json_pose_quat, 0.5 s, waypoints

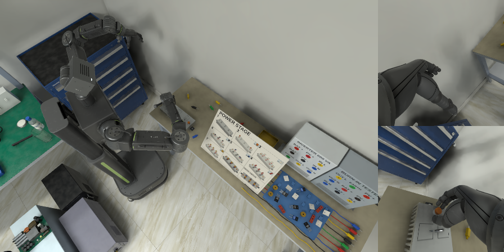R 426 -3 56, 0 0 -100, 27 96 0, 23, tips 13 21 104, 20 57 105, 6 57 105, -9 34 51, -18 34 46. L 448 331 312, 0 0 -100, -100 0 0, 81, tips 13 10 103, 18 -89 104, 3 -90 105, -11 -90 102, -24 -88 86. Base. Camera 178 -792 1211, 21 42 -88, 83 -56 -7
{"right": {"position": [0.426, -0.003, 0.056], "rotation": [0.000, -0.134, -0.991, 0.001], "gripper": 0.023, "thumb": [0.013, 0.021, 0.104], "index": [0.020, 0.057, 0.105], "middle": [0.006, 0.057, 0.105], "ring": [-0.009, 0.034, 0.051], "little": [-0.018, 0.034, 0.046]}, "left": {"position": [0.448, 0.331, 0.312], "rotation": [0.001, 0.707, -0.707, 0.000], "gripper": 0.081, "thumb": [0.013, 0.010, 0.103], "index": [0.018, -0.089, 0.104], "middle": [0.003, -0.090, 0.105], "ring": [-0.011, -0.090, 0.102], "little": [-0.024, -0.088, 0.086]}, "base": [0.000, 0.000, 0.000]}

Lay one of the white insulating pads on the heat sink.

{"right": {"position": [0.424, -0.004, 0.079], "gripper": 0.024, "middle": [0.006, 0.058, 0.105], "ring": [-0.009, 0.034, 0.054], "little": [-0.017, 0.033, 0.049]}}
